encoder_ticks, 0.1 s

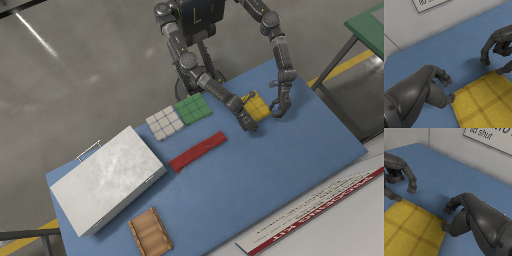R joints 83 7 -87 28 93 -45 19, 719 -67 887, -10 33 -94, 99 9 -7, 26, tips 15 26 124, 24 67 125, 6 67 125, -10 40 66, -21 39 60. L joints 86 8 -102 28 109 -41 17, 721 78 886, -9 -34 -94, -99 8 7, 25, tips 15 -27 124, 24 -67 125, 6 -67 125, -10 -40 66, -22 -39 59. Torso joints 290. Base. Camera 1022 -525 2019, -36 13 -92, 47 88 -6
2991,2130,1055,2368,3109,1533,2263,26,15,26,124,24,67,125,6,67,125,-10,40,66,-21,39,60,3029,2140,884,2370,3291,1578,2241,25,15,-27,124,24,-67,125,6,-67,125,-10,-40,66,-22,-39,59,290,0,0,2048

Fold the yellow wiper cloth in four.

3004,2174,1015,2474,3055,1567,2361,33,15,22,124,24,72,125,6,71,125,-10,40,66,-21,39,60,3062,2175,815,2453,3287,1627,2307,33,15,-22,124,24,-71,125,6,-71,125,-10,-40,66,-21,-39,59,291,0,0,2048
